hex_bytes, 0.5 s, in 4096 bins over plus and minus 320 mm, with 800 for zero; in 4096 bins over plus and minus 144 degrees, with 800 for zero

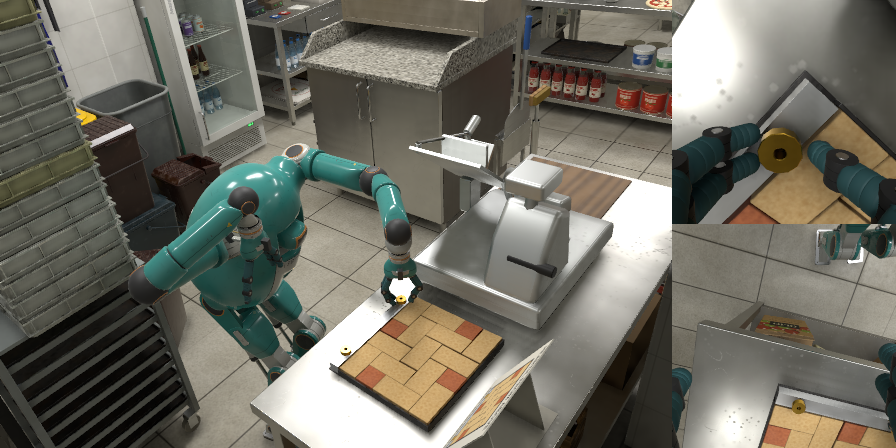R -297 929 1160, 0 100 0, 40 0 92, 126, tips 0 -75 146, 12 74 147, -12 74 147. L 59 1138 1276, -1 100 0, 100 1 -7, 33, tips 0 25 146, 12 -25 146, -12 -25 147. Base. Camera 1190, -6 56 83, 99 12 0

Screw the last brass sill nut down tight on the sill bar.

8008008008008008000008008008008008008008008008008067FA8018017FD4A3D268007DF80180081580180081F800800800800
